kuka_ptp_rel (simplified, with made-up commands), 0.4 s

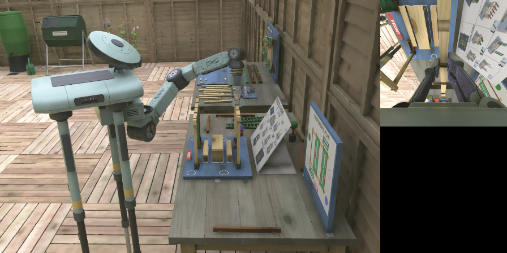R joints -40 117 70 78 50 106 -118, 702 -104 304, -12 -26 -96, 90 -43 0, 16. Torso joints 616. Base. Camera -154 -1719 962, 32 86 -39, 93 -36 -4

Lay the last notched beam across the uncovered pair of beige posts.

PTP_REL {A1 -0.05, A2 0.22, A3 0.39, A4 0.77, A5 0.63, A6 -0.25, A7 -0.13}
GRIP(0.3)
